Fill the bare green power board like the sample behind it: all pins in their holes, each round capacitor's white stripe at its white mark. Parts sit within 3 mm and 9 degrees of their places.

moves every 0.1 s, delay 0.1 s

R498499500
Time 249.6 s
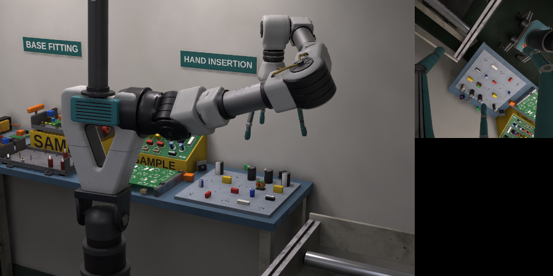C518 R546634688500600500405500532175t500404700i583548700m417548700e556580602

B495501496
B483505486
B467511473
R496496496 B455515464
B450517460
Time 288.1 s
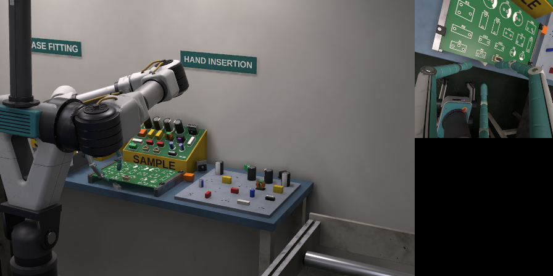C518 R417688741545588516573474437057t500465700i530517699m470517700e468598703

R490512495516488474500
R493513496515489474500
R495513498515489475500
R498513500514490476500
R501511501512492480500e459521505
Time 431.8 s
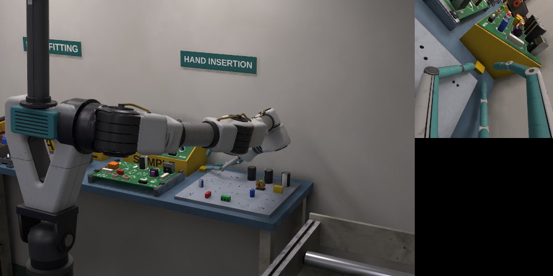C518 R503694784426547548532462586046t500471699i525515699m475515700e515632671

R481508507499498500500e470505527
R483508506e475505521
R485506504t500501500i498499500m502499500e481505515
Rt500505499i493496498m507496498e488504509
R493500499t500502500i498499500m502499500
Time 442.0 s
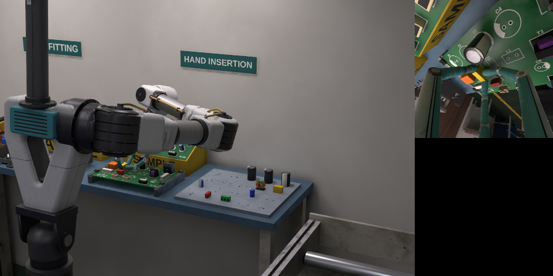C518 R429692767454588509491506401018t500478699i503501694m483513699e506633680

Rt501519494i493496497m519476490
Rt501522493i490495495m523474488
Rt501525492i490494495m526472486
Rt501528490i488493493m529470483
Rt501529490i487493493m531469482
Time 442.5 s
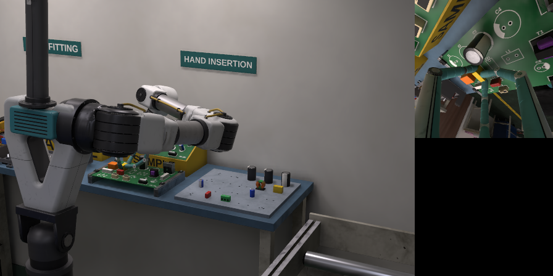C518 R429692767454588509491506401017t500478698i498499692m483512699e506633680

R498499499
R498499499499500499500t500515496i494496497m517485493
R498498500498499498500t500499500i501500500m500500501
R498498500498499497500i501501500m499500500
R498498500498499497500t500499500i502501500m499500500
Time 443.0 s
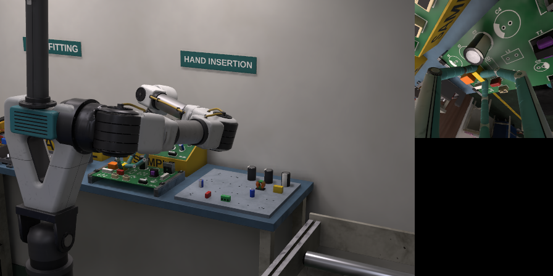C518 R429692767454589508491505400018t500477699i499499692m483513700e505633680

R498499500498499497500t500499500i502501500m498500499
R498498500498499497500t500498500i503502501m498501500
R497498500498499496500t500490500i516509504m492503500
R497497500497499495500t500488500i522513506m492503500
R498498500497499494500t500493500i521512505m494501500
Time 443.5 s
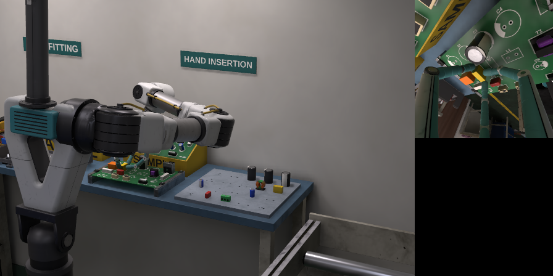C518 R429692767459591505493502400040t500467699i513508695m475516699e503630683

R498498501497499494500t500500501i513507503
R499495500497499495500t500504501i508505503
R500490500i508505503
R502483499i509505503e499487504
R502478498
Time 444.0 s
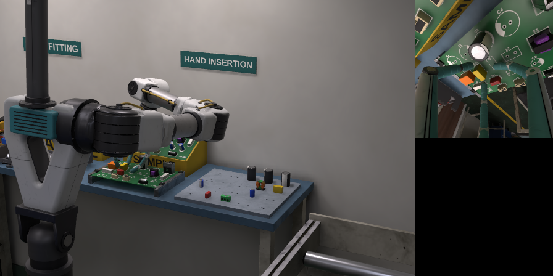C518 R429691767464593501494499400050t500468700i527516700m473516699e500628686

R502478498i501500500
Ri498499499
R500492499
hold
Ri499499500
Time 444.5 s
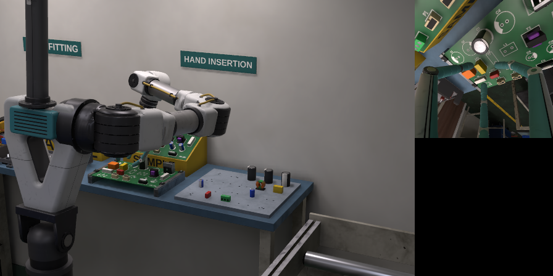C518 R430685767464593501494499400051t500468700i528517699m473516699e501624686

hold
hold
R508494490498508498500t500506500i496498500m504497500
R519490479496517496500t500512500i491495500m509494500
R535484464493531493500i490494500m510494500
R547481453491543492500t500507498i490494498m509495498e547483459
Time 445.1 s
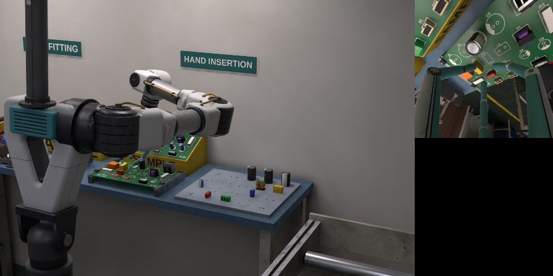C518 R433683764466594503485497401035t500477700i522513700m479512699e503623684

R555482448489551492500t500502500i499499500m501500500e549481453
R559487448488556492500t500504499i496498499m503498499
R562493450488557493500t500512497i486492496m513492496
R564499452488558493500t500502500i497498500m502499500
R567503453489559494500t500495502i505503502m496503502
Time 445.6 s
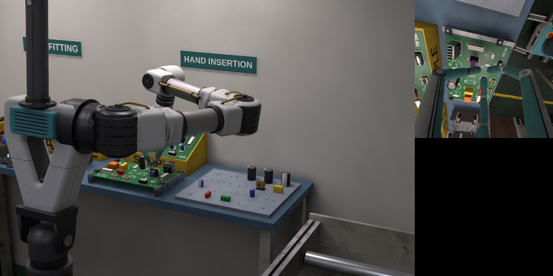C518 R459678744482598508420490441006t500489697i507504697m492505696e524616663

R568507453489559494500e530494448
R570512454490557494500i505503501e527496447
R571516456490556494500t500499500
R567519458491554493500
R560520463492551493500
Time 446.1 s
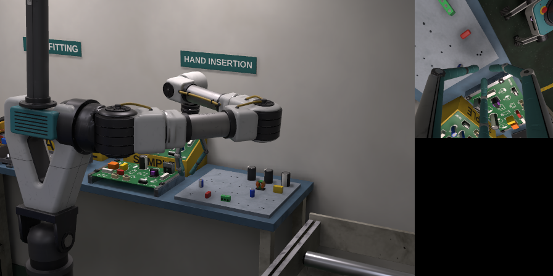C518 R485682728493600505400493506026t500481700i517510699m484510699e533615646

R542522473494537495500
R525522484496522497500
R511517493498510498500
hold
R500503499500501499500
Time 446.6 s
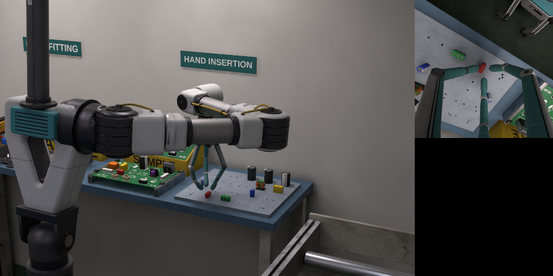C518 R499691719500600500411500545026t500481700i517510699m484510699e537618635

hold
hold
R498505500
R498511500
R498515500
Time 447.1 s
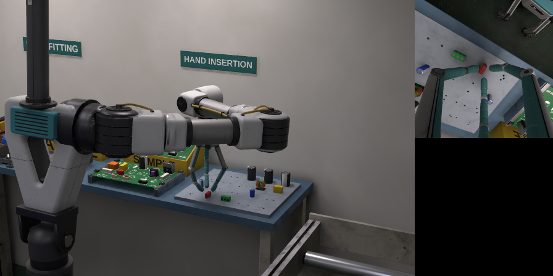C518 R499692719500600500411500546026t500481700i517510699m484510699e537618635

R499513500
R499509500
Rt500503500i498499500m502499500
Rt500505500i496498500m504497500
Rt500505500
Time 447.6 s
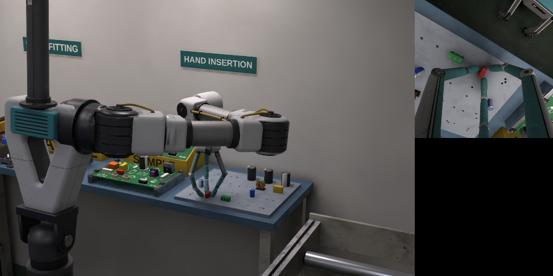C518 R499696719500600500411500546023t500483700i516509699m485509699e537621635

Rt500505500i496498500m504497500
Rt500501500i496497500m504497500
Rt500506498i494496498m506496498
Rt500516494i482489492m518489492
Rt500527489i472483485m528483485
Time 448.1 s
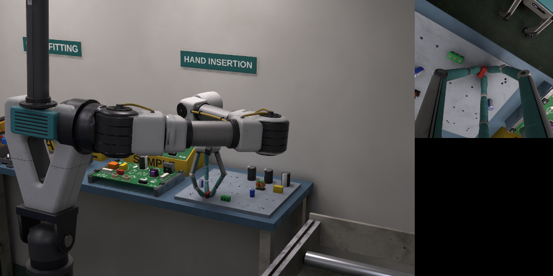C518 R499696719500600500411500546014t500486700i511507699m490507699e537621636

Rt500529487i474481485m527481484
Rt500530487i479481488m522480487
R499497500t500529488i480480488m521479487
R499492500t500527489i475481486m525481486
R497483500e501491499
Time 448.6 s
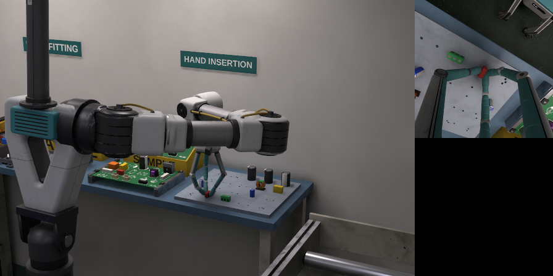C518 R499696719500600500411500546006t500488699i504507697m496507697e537620636

R491470503500496500500e500485504
R481460508500490500500
R462464518500475500500
R443474528500461500500
R429486535500450500500
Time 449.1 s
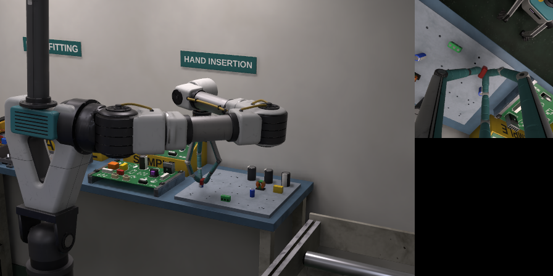C518 R493685722500600500405500533006t500488699i504507696m496507697e536616639

R421494539500445500500e467497566
R418497540500443500500
R417498541501443500500
R417499541501443500500
R418499540501444500500
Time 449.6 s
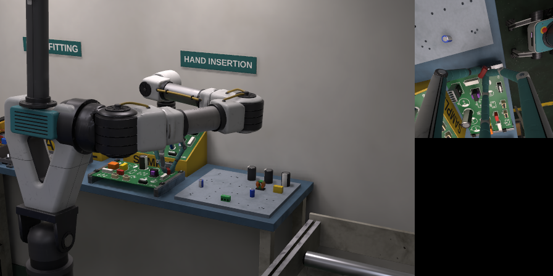C518 R463683738500600500408500461006t500488699i504507696m496507697e523614664

R421502538501445500500e445500555
R428505534501450500500
R448512525501463500500
R469516514
R486515506
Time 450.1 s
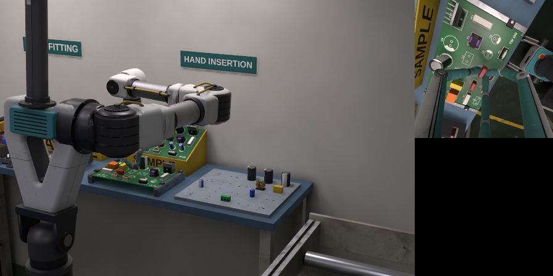C518 R436686751500600499450500413006t500488699i504507696m496507697e502615686

hold
hold
hold
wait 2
R499500499501500500500
R499502499502501499500
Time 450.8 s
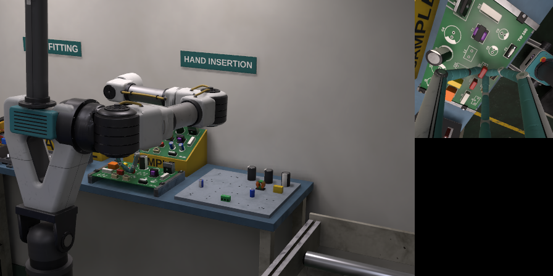C518 R435689752500600500454500411006t500488699i504507696m496507697e500617687

R499503499503501499500
R499504499
R499504500
R499504500
R499505500
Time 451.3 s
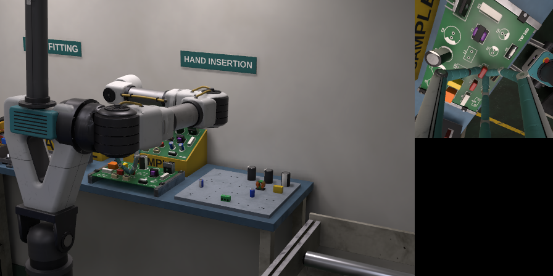C518 R435690752501600503454503411006t500488699i504507696m496507697e500618687

R499505500
R499505499
R499506499
R499506499
hold
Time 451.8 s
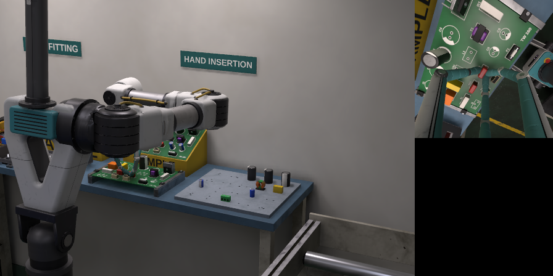C518 R435693752501600503454503411006t500488698i504507696m496507697e500619687

hold
hold
R499502500
R499500500t500521492i481485490m519485490
R499499499t500507498i493495497m507495497
Rt500499500i501500500m499500500
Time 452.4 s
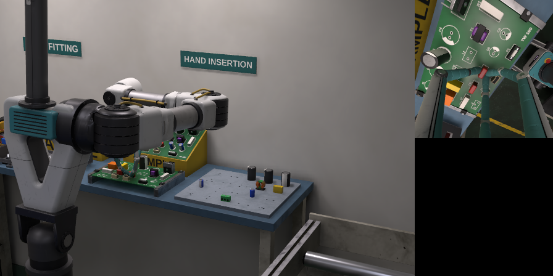C518 R435693752501600503454503411006t500488698i504507697m496507697e500619687

Rt500499500i501501500m499501500
Rt500499500i501501500m499501500
Rt500499500i502501500m498501500
Rt500496500i505501501m494502501
R499499500t500494500i508501501m492501501
Rt500496501i508501502m492501502
Ri506501501
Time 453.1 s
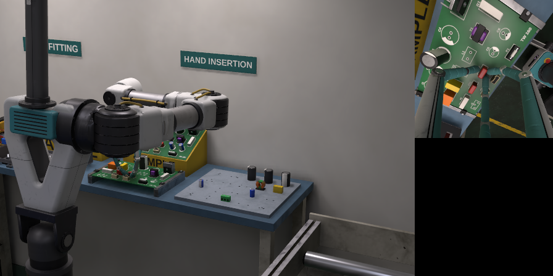C518 R435693752501600503454503411018t500482699i510509698m489510698e500619687

R499498500i504500501m497500501
R499491499
R501482499t500503500i499499501m500499500
R515475496t500505499i497498500m504497499
R533473493499500500500t500511496i488493496m512492496
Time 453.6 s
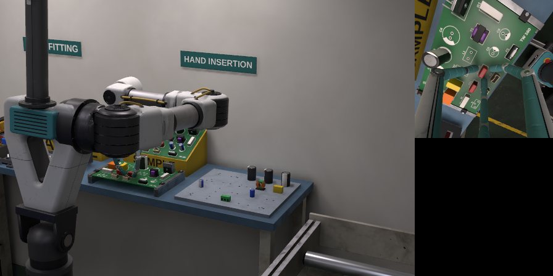C518 R435691752501600503454503411025t500481700i517510699m484510699e501618687

R555480489t500499500i500499500m500499500e535488472
R570488486t500496501i503501501e542492463
R579494484e544495457
R582497484499499500500m498502501e542498455
R584499484e538499455
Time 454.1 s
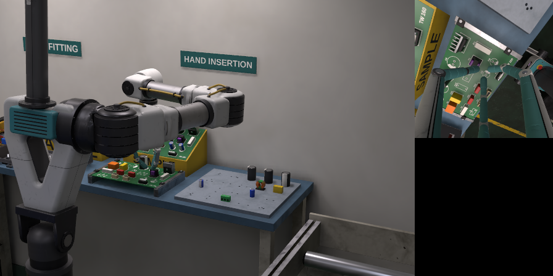C518 R455684748500600502454502411021t500483699i514508699m486508699e513614676

R583500484
R580503485499500500500
R571506486
R551512490
R529516494499500499500
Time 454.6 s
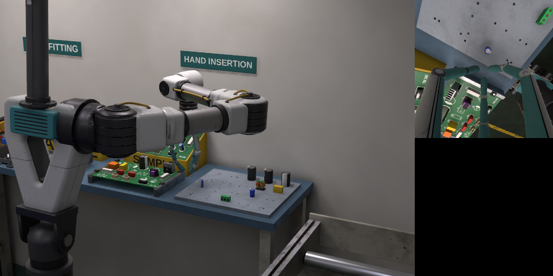C518 R486685743499600501454501411022t500482699i515508699m485509699e526615659

R511513497
R502508499
hold
hold
hold
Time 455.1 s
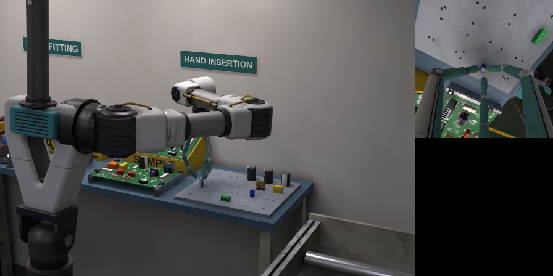C518 R494689741500600500454500411022t500482699i515508699m485509699e528617656

R499506500
R499512500
R499515500
R499513500
R499508500
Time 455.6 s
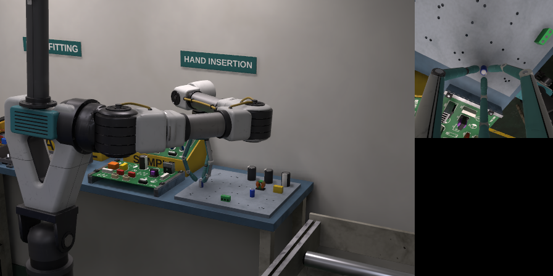C518 R494693741500600500454500411022t500482699i515508699m485509699e528618656

Rt500502500i498499500m502498500
Rt500505500i496498500m504497500
R498500499
Rt500505500i496498500m504498500
Rt500500501i500501500m501500500
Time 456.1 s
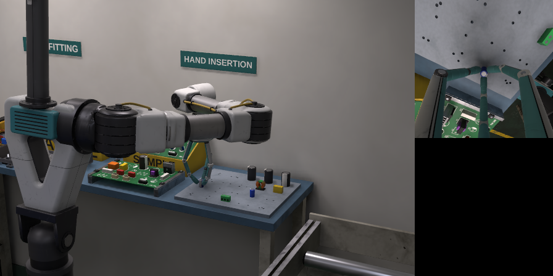C518 R494695741500600500454500411014t500487699i512507699m488507700e528619656

Rt500509496i488493495m512493495
Rt500519491i476486488m525486488
R499499500t500527488i467481482m533481482
hold
Rt500524490i468480483
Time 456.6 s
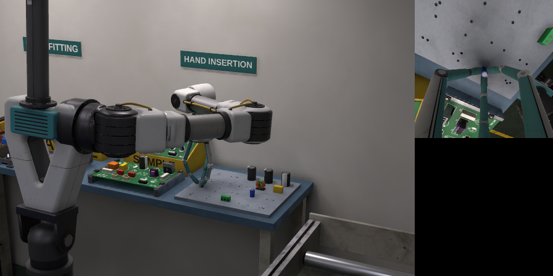C518 R494695741500600500454500411009t500490698i510507698m491506699e528619656

R499497500
R499492499
R498485499e500491502
R492472499e500485502
R483463500
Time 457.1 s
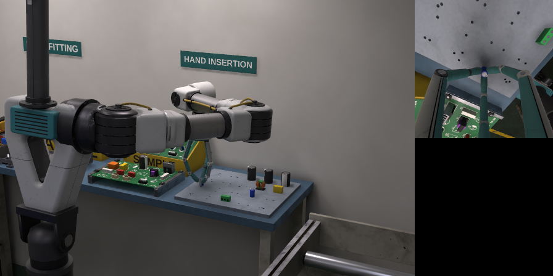C518 R494693741500600500454500411009t500490698i510507698m491506699e528619656

R463464501
R442473502
R426484503
R419493503e475497536
R421500502
